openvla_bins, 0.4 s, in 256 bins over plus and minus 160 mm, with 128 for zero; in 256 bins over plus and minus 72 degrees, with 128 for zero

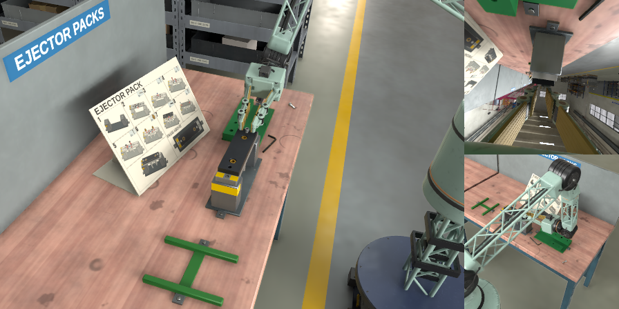R 49 -95 1189, -29 70 -65, 96 22 -18, 23. Camera 821, 6 -78 -63

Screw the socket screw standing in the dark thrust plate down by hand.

128 122 123 130 128 127 34
